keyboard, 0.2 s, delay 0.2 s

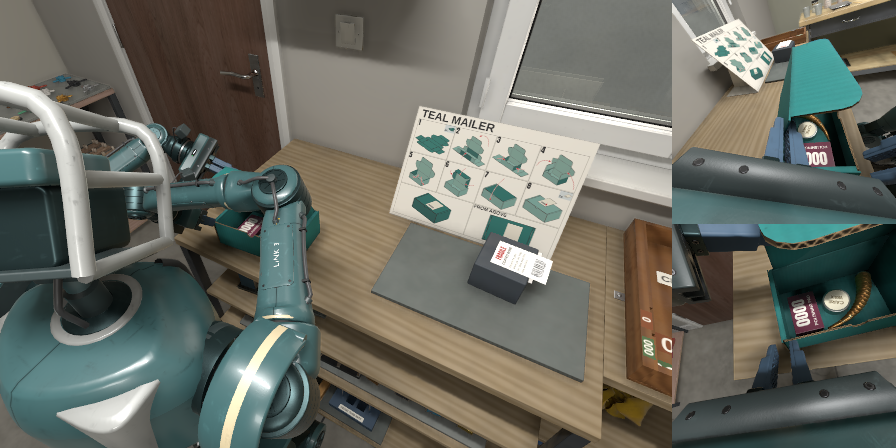R -333 599 656, 28 78 57, 89 1 -45, 17. L -264 532 749, 90 38 -23, -40 46 -80, 4. Base. Camera 701, -1 69 73, 100 2 0

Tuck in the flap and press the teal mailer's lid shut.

R> d8 f1 w15 k2 j1 L> x4
